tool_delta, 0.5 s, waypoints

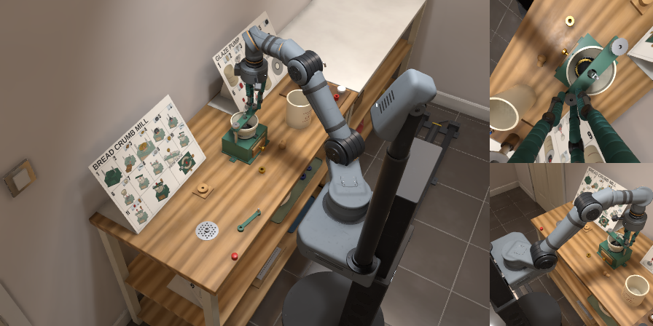R 34 1250 1445, 0 100 0, -64 0 -77, 26. Base. Camera 1423, 0 74 67, 100 0 0

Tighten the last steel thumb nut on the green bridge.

R500500500500500522490 B500500500
